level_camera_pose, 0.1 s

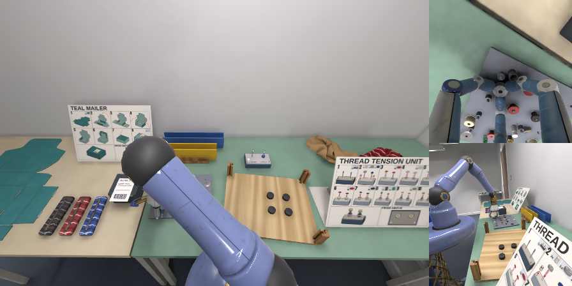R -224 779 399, 1 100 0, 3 0 100, 20, tips 0 -19 132, 15 9 132, -15 9 132. Base. Camera 789, 0 69 72, 100 0 0
R444695350501600500503500600020t500500500i500500500m500500500 B500500500

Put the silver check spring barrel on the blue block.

R444694350501600500503500600016t500501500i498499499m502500499
